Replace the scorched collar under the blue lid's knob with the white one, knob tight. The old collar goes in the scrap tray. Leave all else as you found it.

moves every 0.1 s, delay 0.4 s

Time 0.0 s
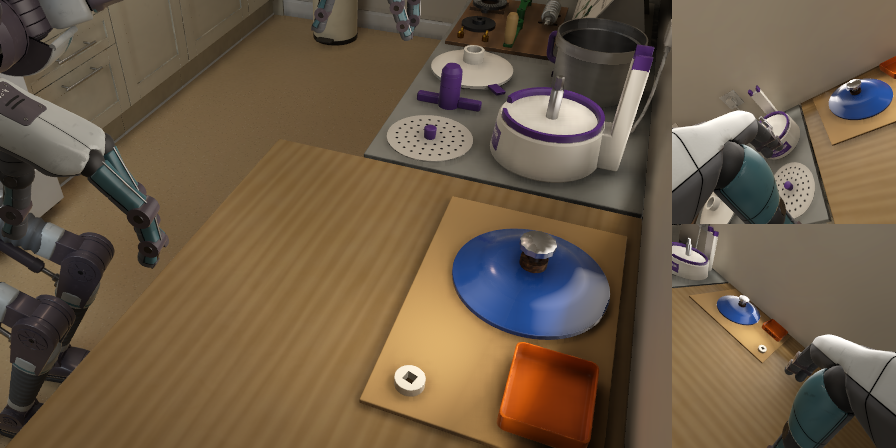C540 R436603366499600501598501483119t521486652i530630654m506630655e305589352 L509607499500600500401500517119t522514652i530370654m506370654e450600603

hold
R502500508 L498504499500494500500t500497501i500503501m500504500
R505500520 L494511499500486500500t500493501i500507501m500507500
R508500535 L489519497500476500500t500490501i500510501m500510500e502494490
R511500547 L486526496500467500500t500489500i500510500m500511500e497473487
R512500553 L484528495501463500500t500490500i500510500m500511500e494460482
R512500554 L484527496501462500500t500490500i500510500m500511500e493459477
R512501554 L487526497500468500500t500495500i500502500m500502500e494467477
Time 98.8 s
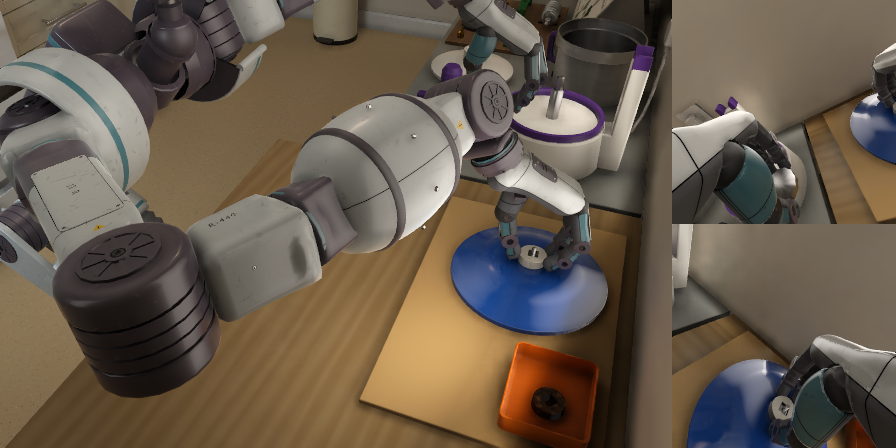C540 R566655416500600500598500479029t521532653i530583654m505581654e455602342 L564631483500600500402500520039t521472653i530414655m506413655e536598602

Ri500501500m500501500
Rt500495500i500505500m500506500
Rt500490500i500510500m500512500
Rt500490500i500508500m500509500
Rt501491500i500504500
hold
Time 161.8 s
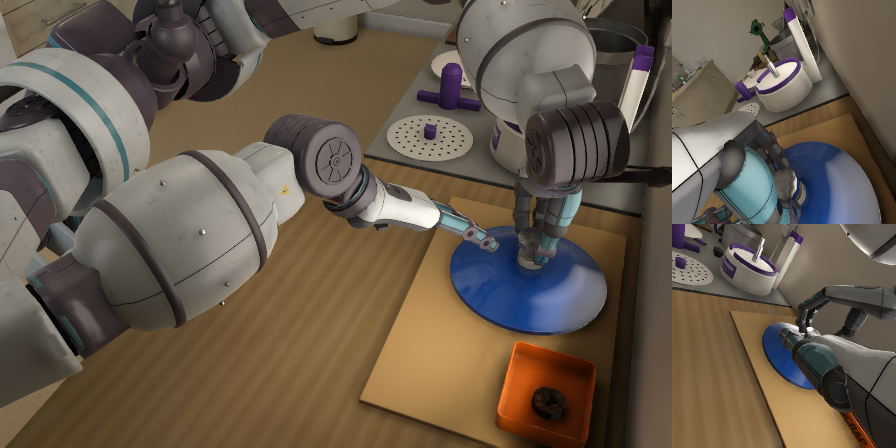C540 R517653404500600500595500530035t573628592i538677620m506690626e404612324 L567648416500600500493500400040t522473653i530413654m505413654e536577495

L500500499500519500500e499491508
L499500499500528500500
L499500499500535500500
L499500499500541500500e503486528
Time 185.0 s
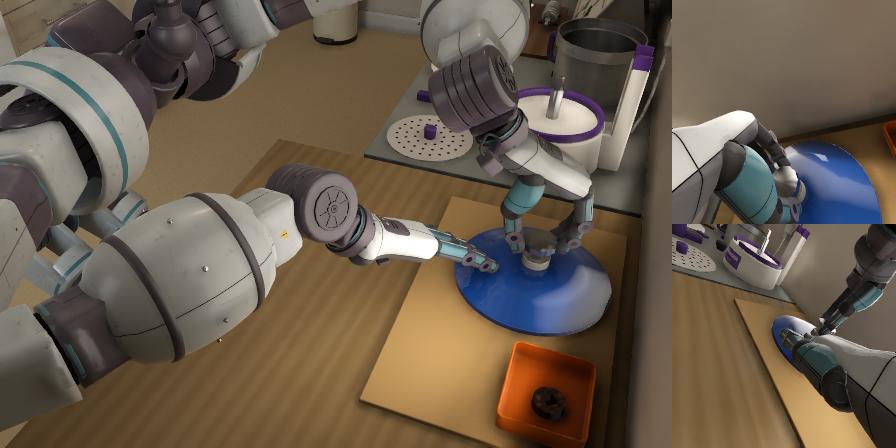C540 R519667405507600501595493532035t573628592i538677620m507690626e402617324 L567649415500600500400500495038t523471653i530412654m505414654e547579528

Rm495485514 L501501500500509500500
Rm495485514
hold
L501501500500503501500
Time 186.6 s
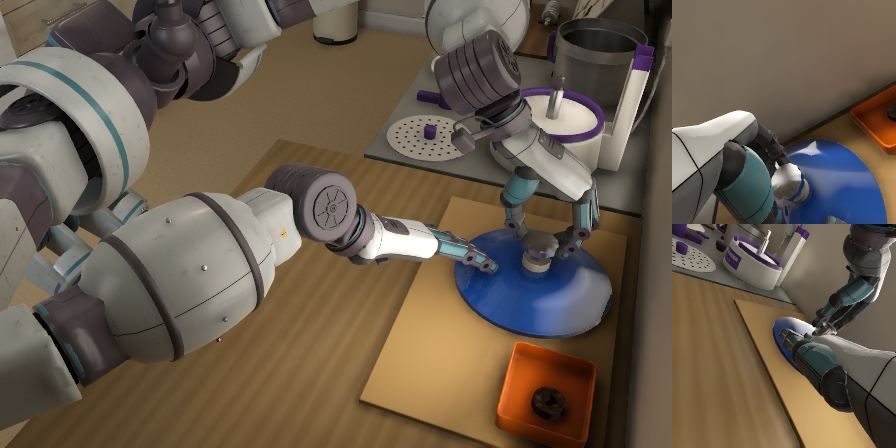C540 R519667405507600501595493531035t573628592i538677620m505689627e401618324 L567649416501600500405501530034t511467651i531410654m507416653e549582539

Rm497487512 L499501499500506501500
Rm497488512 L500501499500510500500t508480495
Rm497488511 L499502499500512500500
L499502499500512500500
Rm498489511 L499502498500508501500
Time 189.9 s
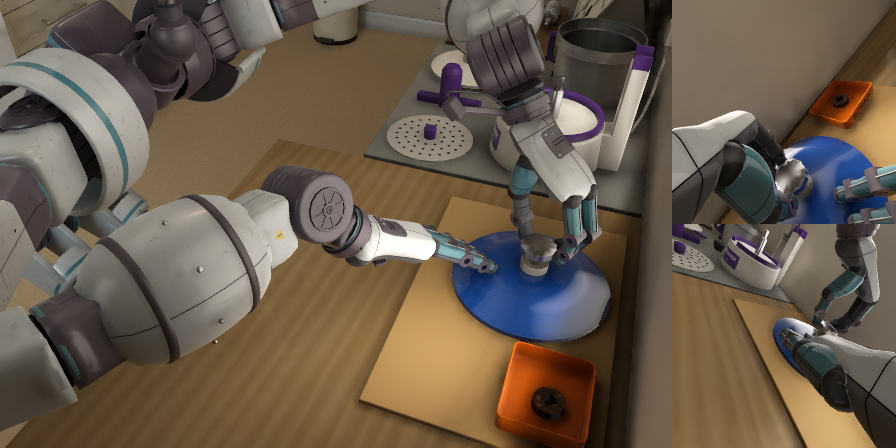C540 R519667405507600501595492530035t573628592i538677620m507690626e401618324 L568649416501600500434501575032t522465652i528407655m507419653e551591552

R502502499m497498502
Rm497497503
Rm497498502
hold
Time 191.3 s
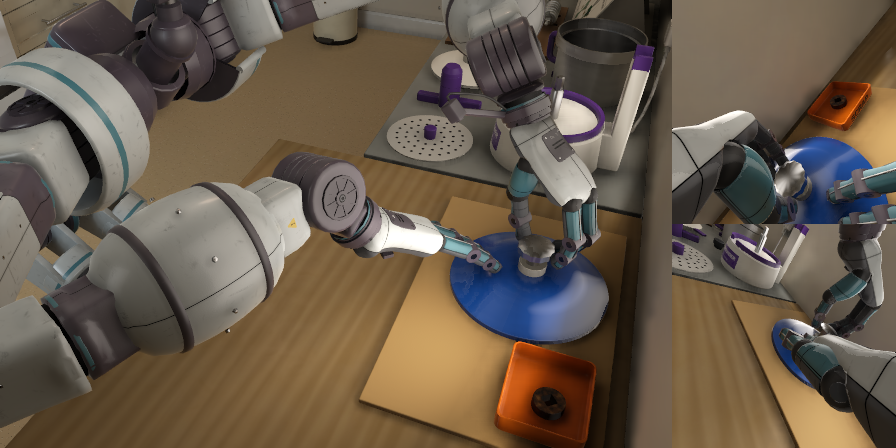C540 R520664405503600501595497530035t573628592i538677620m505689626e404616324 L567649414500600500433500574036t519469652i529406655m506421652e551590549

Rm502498503 L501501498500455500500t503507500i501500500m500493501
L501500499501451499500t500503500e490484449
L501501500501448500500t498499500i500503500e488487444
Rm502497503 L502500499501446500500i500503500
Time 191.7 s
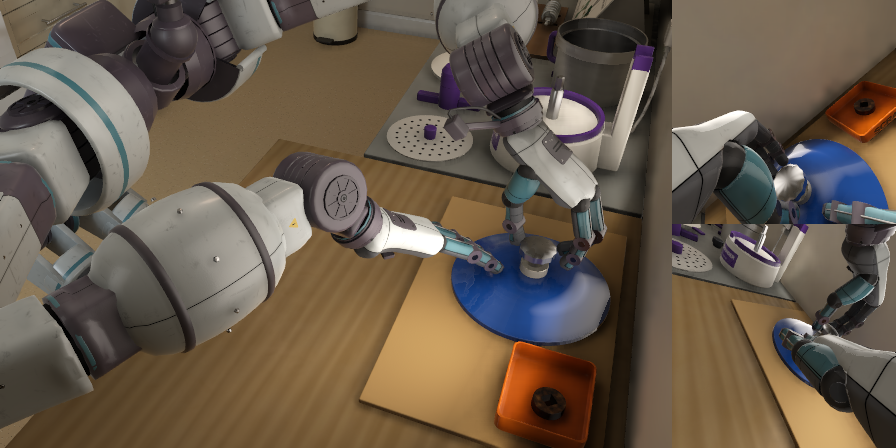C540 R520665405502600501595497530035t573628592i538677620m504690625e405616324 L567649413499600500413500549050t521476653i529401655m506411653e550586542

Rm502497504 L502500499502445500500i500503500e489504444
Rm502496504 L502501500502445500500t500498500e487504446
Rm502496505 L501500501502445500500t500497500e481494451
Rm501496504 L501500501502449500500i500501500e479490457
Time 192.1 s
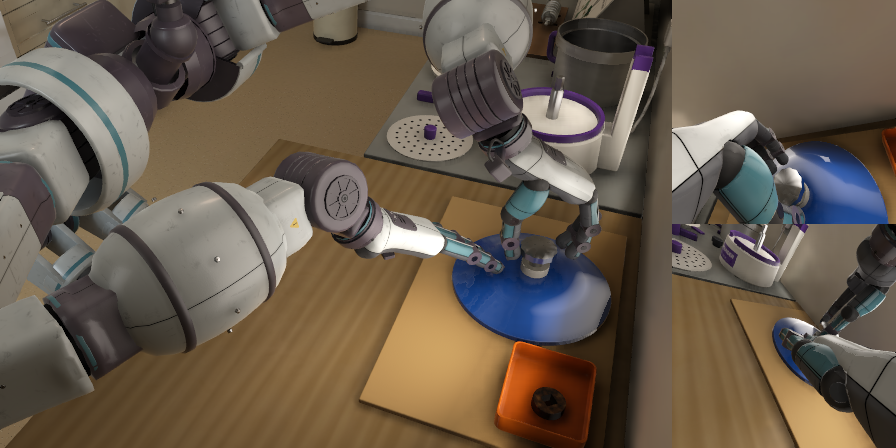C540 R520665405502600501596498530036t573628592i538677620m505691624e405615324 L568649413499600498402499480059t523482653i530401655m506404654e546579523

Rm501495506 L501498501502455499500t500497500e483495465
L501499501501470500500t501497500e489497478
Rm501495506 L501500500501485500500
hold
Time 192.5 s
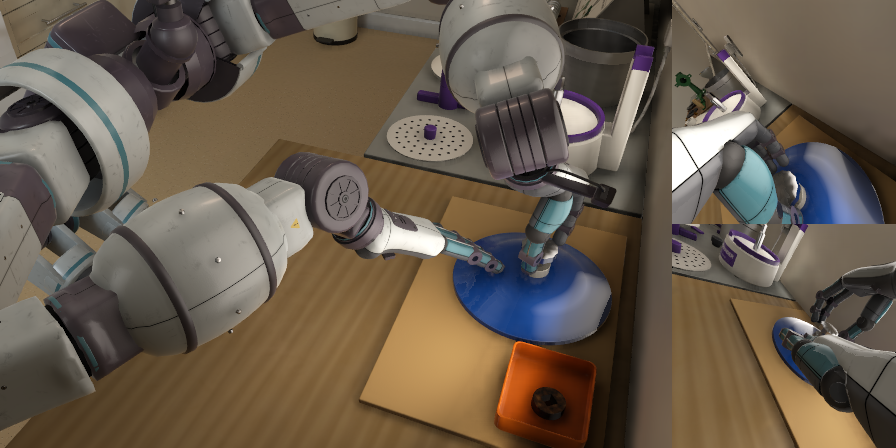C540 R520665405502600501596498529036t573628592i538677620m506691624e405616324 L568649413499600498447498415057t521481653i530404655m506404654e540580501

Rm501494506 L500500500500499500500
hold
Rm500494506
Rm500494506
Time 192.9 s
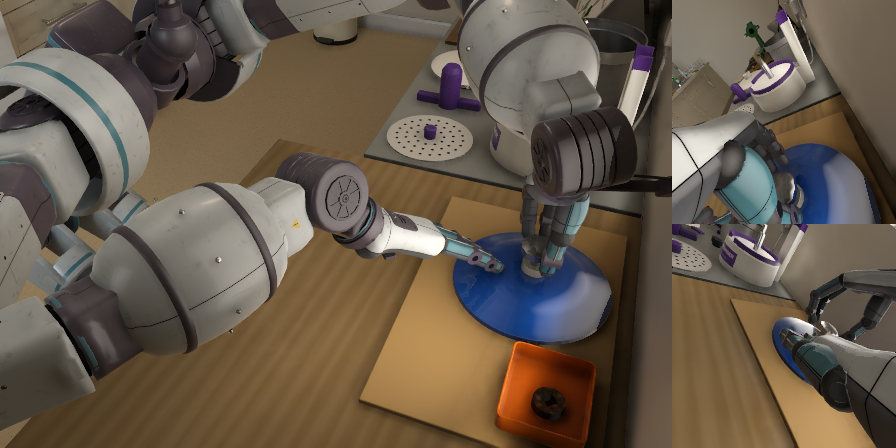C540 R520665405502600501596498530036t573628592i538677620m507691625e405615324 L568649413500600500491500400055t521480653i530404655m506404654e535578492

hold
Rm500494507 L500500500
Rm499493508
L500500500
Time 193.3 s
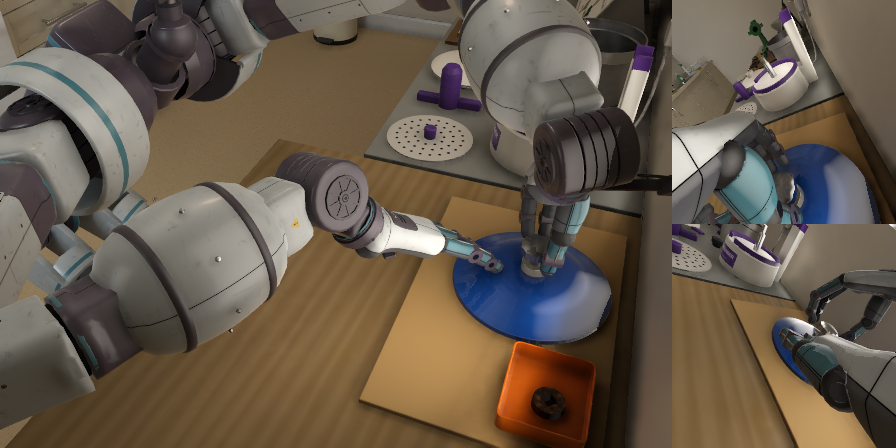C540 R520665405502600501595498530035t573628592i538677620m507690625e405615324 L568649413500600500492500400055t521479653i530404655m506404654e535578492

Rm499494507 Lt501500500
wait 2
R499505500e506503501 L497500498t499500500i500504500m500503500
R498508500m499495506 L495500496t499500500i500505500m500505500
R498510499 Li500505500
R498511499m500494506 Li500506500m500505500
Rm500494506 L501501500i500505500m500504500
R500507499m500493508 Li500501500m500504500
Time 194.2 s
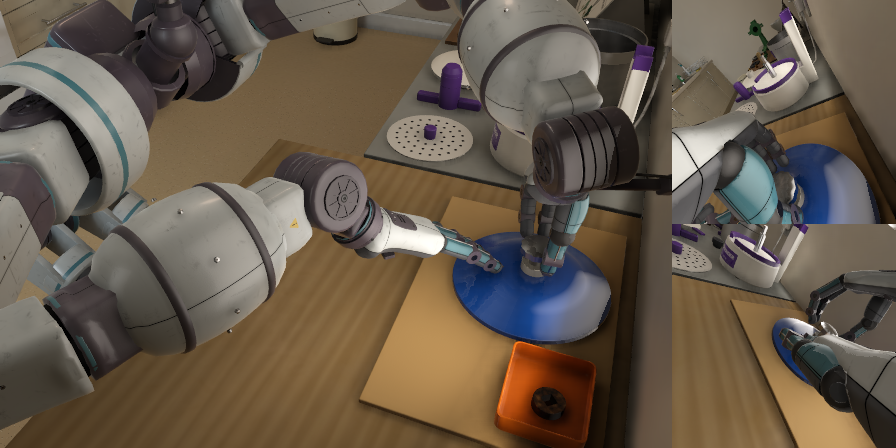C540 R520665405503600501595497530035t573628592i538677620m506690626e405616324 L568648413500600500492500400054t522479653i530405655m506405654e535578491

Rm501490511 Lm500504500
Lm500504500
Rm501489513 Lm500504500
Rm501488513 Lt500495500i500504500m500501500
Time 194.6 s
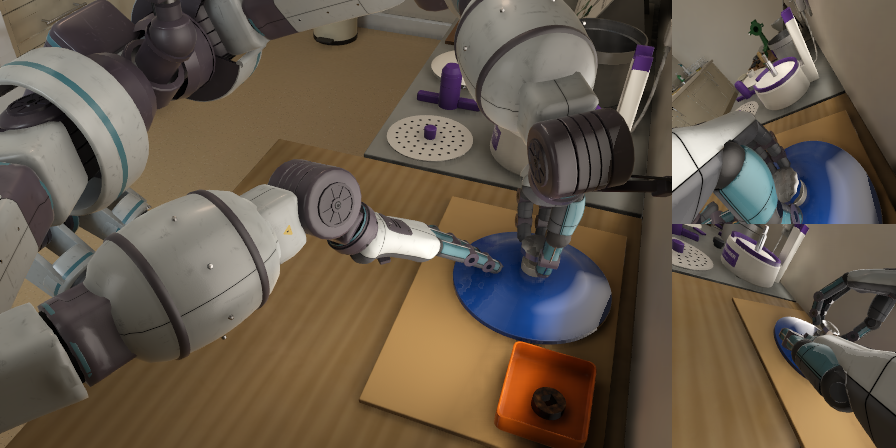C540 R519666405504600501595496530037t573628592i538677620m505693622e403617324 L567648412500600500492500400049t521479653i530411655m506410654e535578491

Rm501487514 Lt501487498i500509498m500503499
Lt502478496i500514497m500505498
Rm501487514 L501501499500501500500t502474494i500517495m500508497
Rm502486514 L501500499500504500500
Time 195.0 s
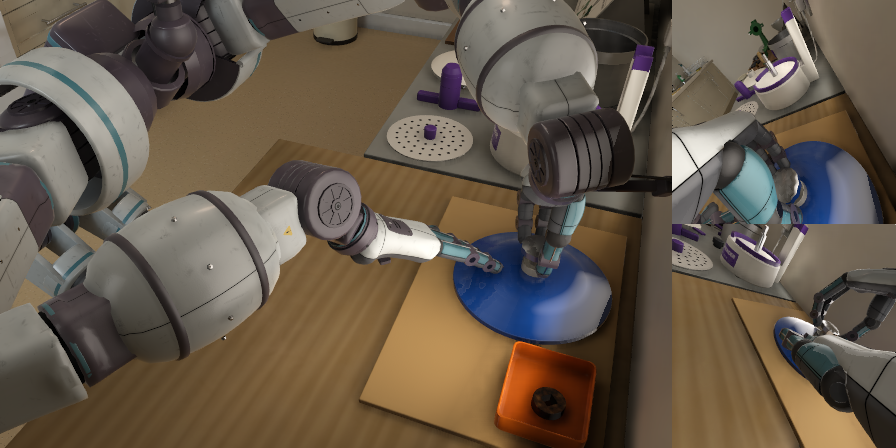C540 R520666405505600501595495530037t573628592i538677620m506693622e403617324 L567648412500600500492500400046t521479653i530411655m506415655e535578491

Rm502486515 L500500499500511500500t502474494i499519495m501510497
L500501499500518500500e498489508
Rm501485515 L501501499500521500500
L501501499500521500500t497474494m501507498
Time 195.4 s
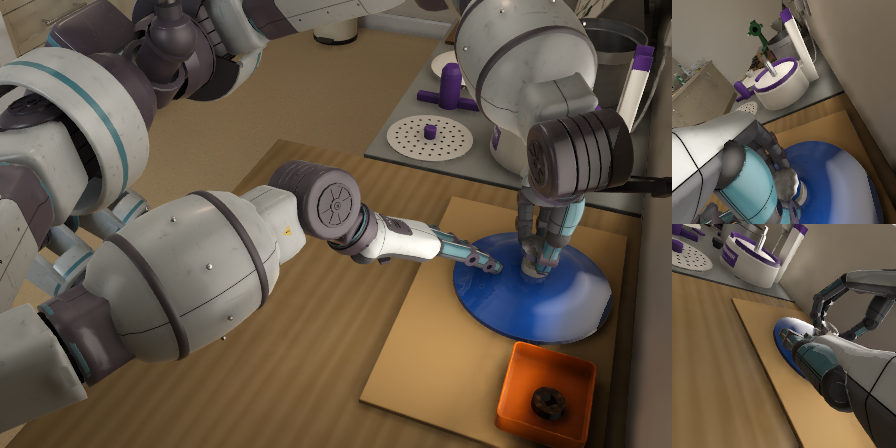C540 R520666405505600501595495530036t573628592i538677620m506692623e403617324 L567649412500600500491500400039t522474653i530414654m505416654e535578491

Rm501485515 L502501499500514500500t493474493i500520495
hold
Lt488474493
Rm501486514
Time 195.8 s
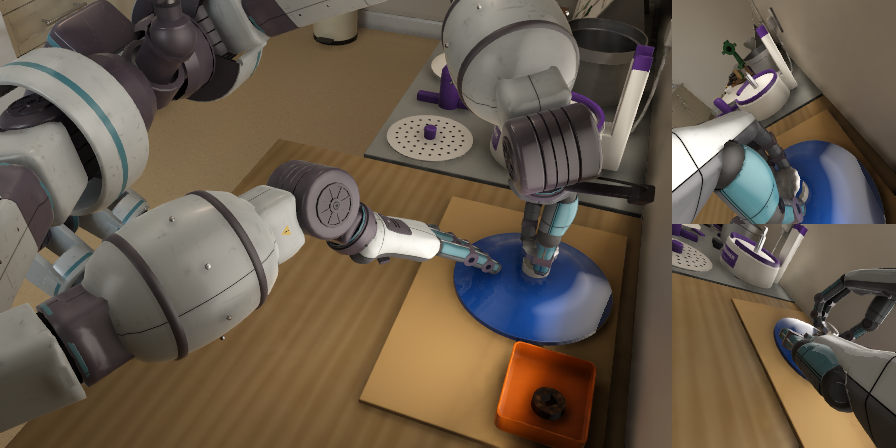C540 R520666405505600501595495530035t573628592i538677620m506690625e403618324 L566648412500600500467500406038t529473653i529413655m506418654e534575494

L501501499500502500500
R499509499 L501501499500507500500t487474493i501520495
R499510499m500485515 L501501500500512500500
L501501500500514500500t485474493
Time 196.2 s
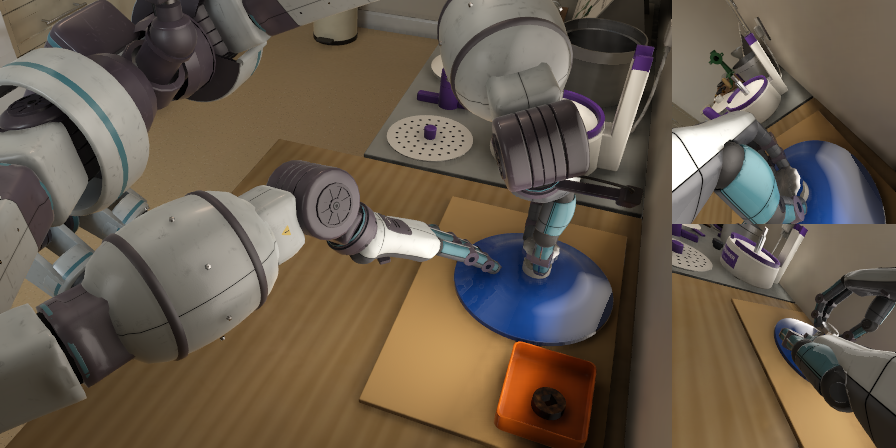C540 R520666405506600501595494530035t573628592i538677620m507690625e403618324 L566648412500600500460500408037t530473653i529413655m506418654e535574496

L501501500500513500500
L500501500500509500500t484474493
Rm499484516
Lt482474492
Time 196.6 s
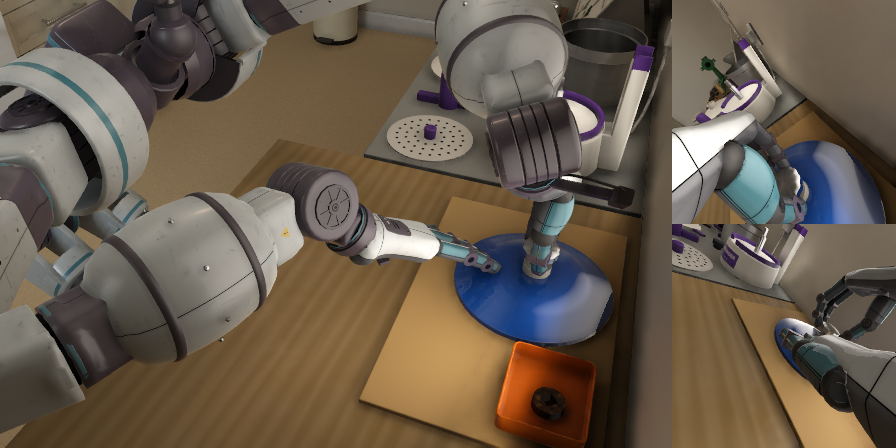C540 R520666405506600501595494530036t573628592i538677620m507691624e402618324 L566648412500600500452500412037t530473653i529413655m505418654e535573497

Rm498483516
Rm497483516 L501502500500504500500
L501502500500508500500
Rm496484516 L501501500500512500500e500494508
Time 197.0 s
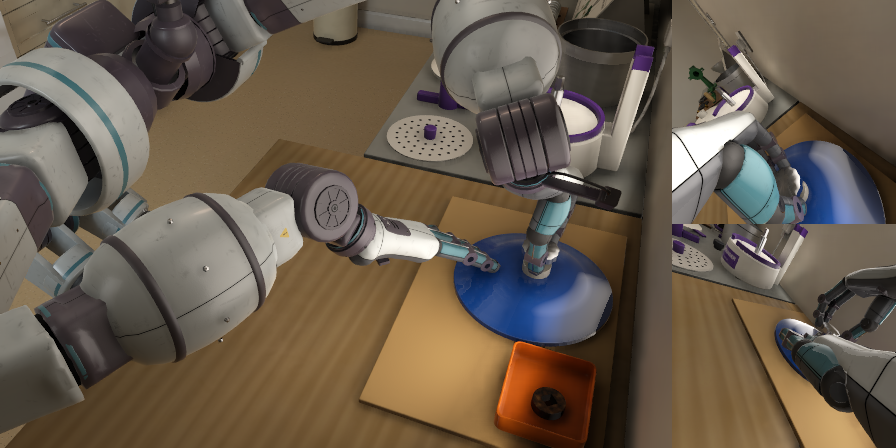C540 R520667405506600501595493530036t573628592i538677620m508691625e402618324 L566648412500600500445500416038t529474653i529413655m505418654e535572499

L501501500500515500500
Rm495484516 L500501500501514500500
Rm495483516 L500501500500510500500
hold
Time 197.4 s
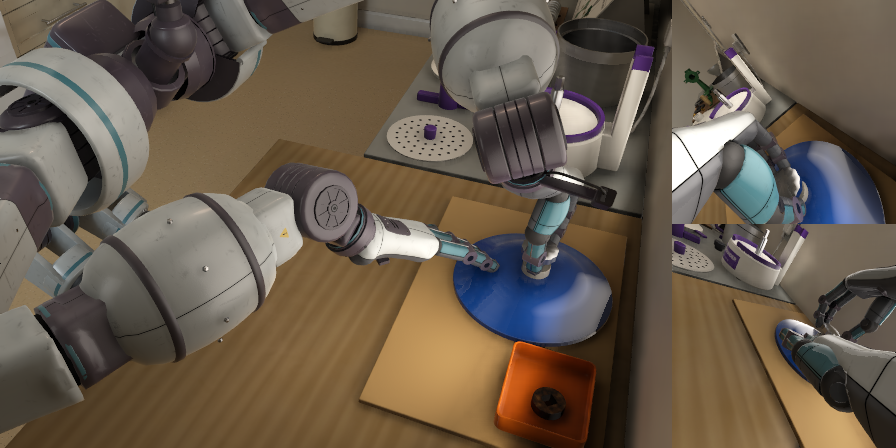C540 R520666405507600501595493531035t573628592i538677620m508690625e402618324 L566648412500600499441499419038t528474653i529413655m505418654e536572500

Rm495483516
hold
Lt495481496i501515497m501504499
Rm495483516 L501501500500498500500t498493499i500505499m500501500
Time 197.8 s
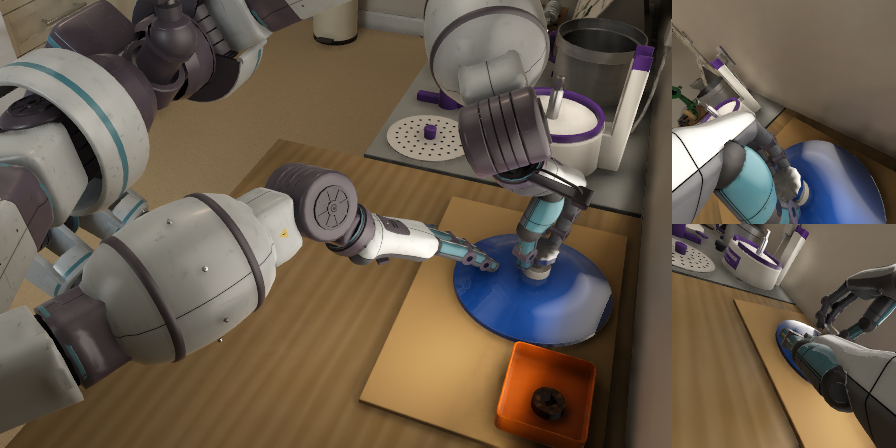C540 R520666405507600501595493531035t573628592i538677620m508690626e402618324 L566648412500600500431500428038t521474653i529413655m506419654e536570502

R500508498 L501501500500495500500t500501500i499500500m500499500
R501502498m495483515 L502502500500494501500i499499500
R503496499 L502502500500494501500i500499500m500499500
R506493500 L501501500500495500500t501500500i500498500m500499500
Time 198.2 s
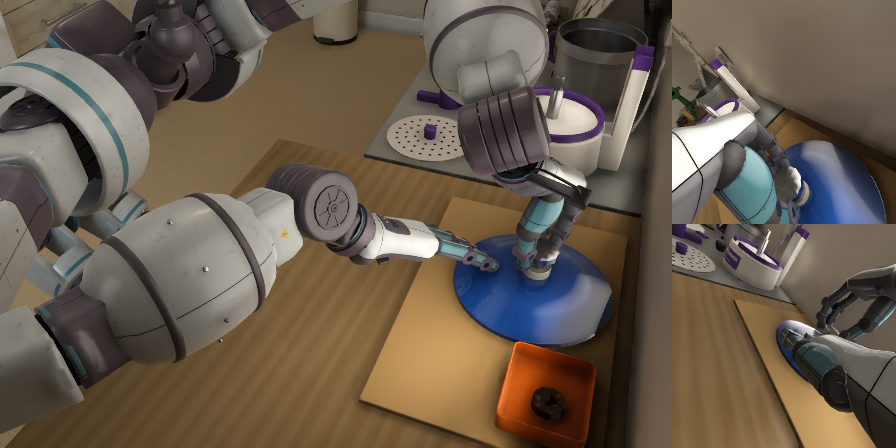C540 R520666405507600501595493531035t573628592i538677620m507690626e402618324 L566648412500600499431500428038t520475653i530413655m506419654e536570503

R506491500m497487511 L501499500501497500500t501501500i500496500m500497500
R500488496m497490508 L501489500t501505500i500493500m500491500e496494497
R494485491m498494505 L500478500500500500500t502508500i500491500m500486501e493486502
R489479487m500499501 L498472504500504500500t502512500i500490500m500485501
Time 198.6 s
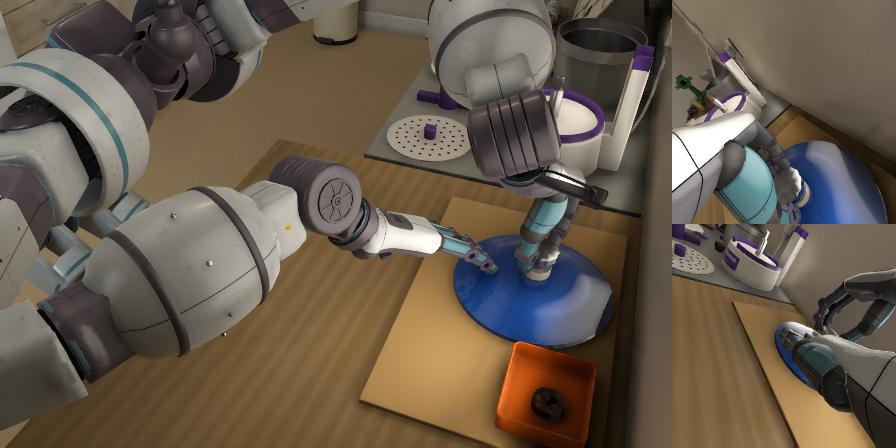C540 R520664405505600501595495531031t573628592i538677620m505682633e403617324 L566649412500600499438499421042t520477653i530412655m506417654e536571501

R487473484m503511492e483496499 L496474509500508500500t501510500i500490499m500486500
R488468479m504512490e481497500 L495480517500514500500t500509500i500490500m500488500
R490467475m503512489e481497500 L493486523500519500500t500509500i500489500m500488500
R492473479t500500501m502509491 L491488530500524500500t500510500i500489500m500489500
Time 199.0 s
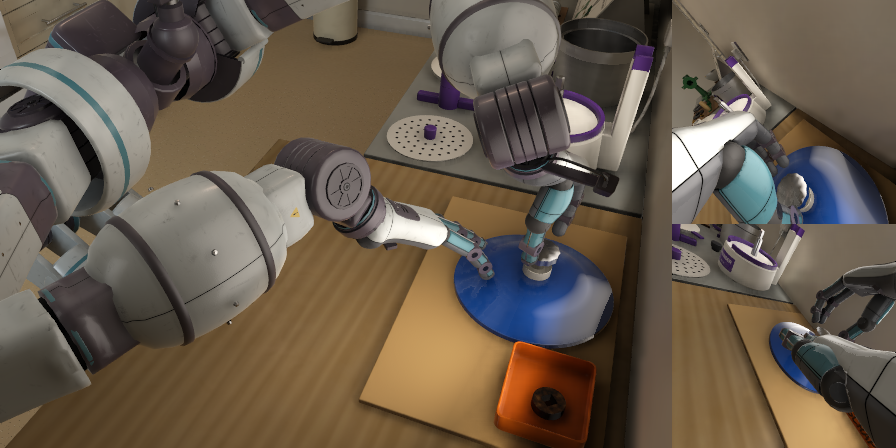C540 R519658403501600500595499530026t573628592i538677620m502672641e404614324 L567642412500600500439500421058t521483653i530404655m506406655e534569501

R495481486 L490487535500528500500t500510500i500490500m500489500e510497563
R498490494 L489485537500530501500t500506500e515509569
Rt501500499 L490486537500530501500t500502500e518523569
R501501500t500500499 L490486535500530501500t500499500e517531567
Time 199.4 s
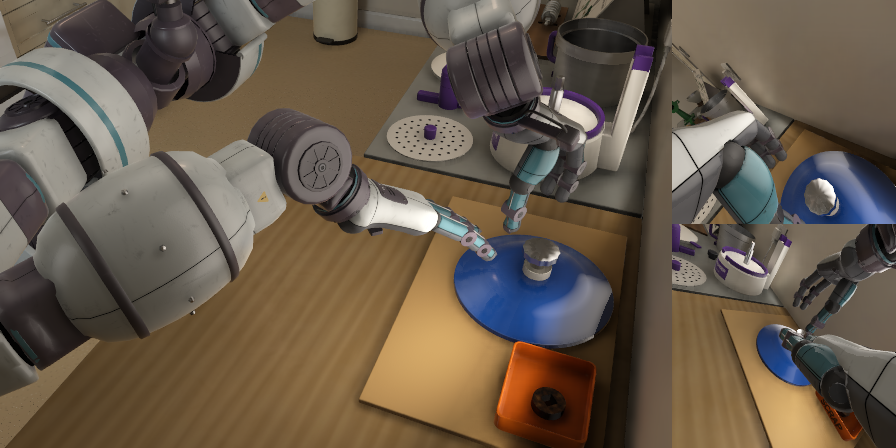C540 R514645393501600500595499530033t573628592i538677620m506685630e396613324 L564634420500600500422500437085t522496653i530390655m506390655e534562512

Rt499501500 L491488532500528501500e512531561
L493490525500521500500e505521547
L495493518500514501500e503517532
L497496508500507501500e503512516
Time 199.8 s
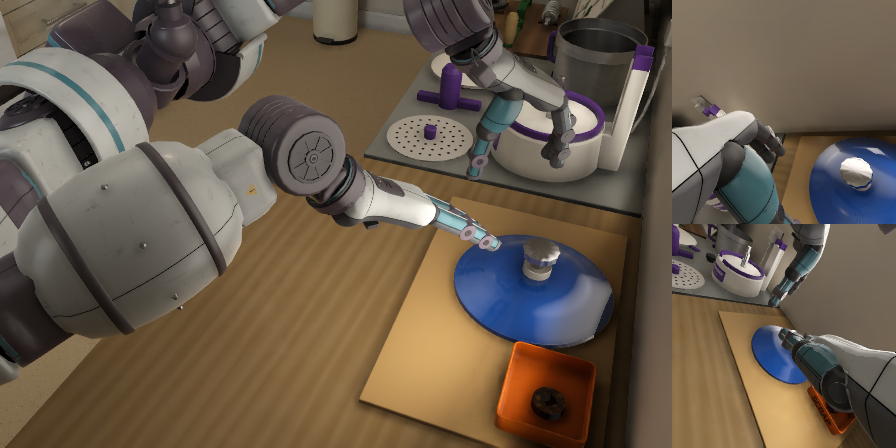C540 R513641391500600500595500530036t574627592i538677620m507690626e393612324 L559628436500600500402500478101t522503653i530382655m506382655e540564541

L500500502500502501500e502506505
hold
hold
hold
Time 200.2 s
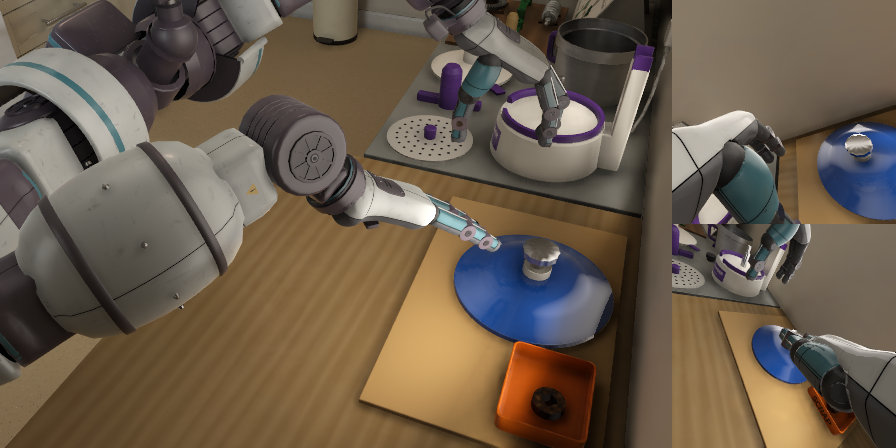C540 R513641391500600500595500530035t573628592i538677620m507690626e393612324 L557624445501600500400501506100t522502653i530382655m506382655e543575562

hold
hold
hold
hold
